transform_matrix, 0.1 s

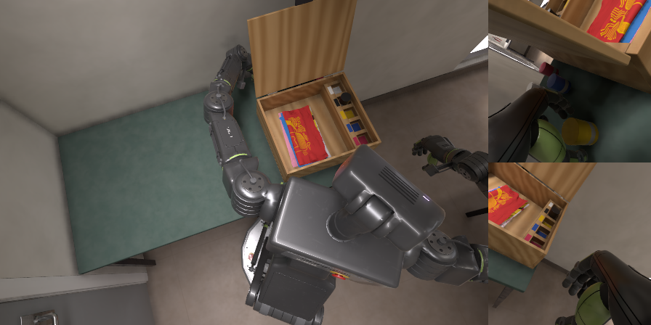R 392 -249 213, 0 0 -100, 86 51 0, 38, tips 8 6 124, 21 62 125, 4 57 125, -12 58 122, -28 59 109. L 610 361 51, 20 6 -98, -28 96 0, 58, tips 15 -10 125, 24 -84 125, 6 -83 125, -10 -40 66, -21 -39 60. Base. Camera -123 153 1194, 30 14 -95, 33 -94 -3
right matrix: -0.508 0.861 -0.002 0.392 0.861 0.508 -0.003 -0.249 -0.001 -0.003 -1.000 0.213; gripper: 0.038; thumb: 0.008 0.006 0.124; index: 0.021 0.062 0.125; middle: 0.004 0.057 0.125; ring: -0.012 0.058 0.122; little: -0.028 0.059 0.109
left matrix: -0.939 -0.282 0.199 0.610 -0.275 0.959 0.063 0.361 -0.208 0.004 -0.978 0.051; gripper: 0.058; thumb: 0.015 -0.010 0.125; index: 0.024 -0.084 0.125; middle: 0.006 -0.083 0.125; ring: -0.010 -0.040 0.066; little: -0.021 -0.039 0.060
base: 0.000 0.000 0.000

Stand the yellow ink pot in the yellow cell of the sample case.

right thumb: 0.009 0.007 0.124
left matrix: -0.939 -0.282 0.199 0.610 -0.275 0.959 0.063 0.361 -0.208 0.005 -0.978 0.052; gripper: 0.052; thumb: 0.015 -0.015 0.125; index: 0.023 -0.079 0.125; middle: 0.006 -0.078 0.125
